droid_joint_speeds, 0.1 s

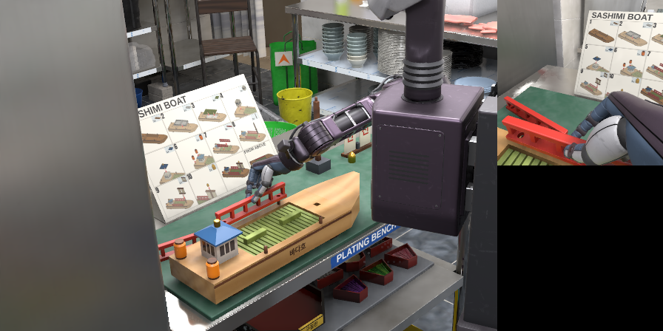R joints 56 64 -80 129 22 -54 117, 471 -131 946, 21 57 -79, 93 -36 -1, 2, tips 13 28 105, 14 48 107, 5 37 55, -9 35 49, -18 35 44. Torso joints 695. Base. Camera -238 1085 1673, 46 -78 -42, -88 -47 -7

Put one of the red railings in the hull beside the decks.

[-0.14, -0.06, -0.01, -0.10, -0.17, 0.07, 0.05, 1.00, 0.000, 0.000, 0.000, 0.000, 0.000, 0.000, 0.000, 0.000, 0.000, 0.000, 0.000, 0.000, 0.000, 0.000, 0.000, 0.000, 0.000, 0.000, 0.00]
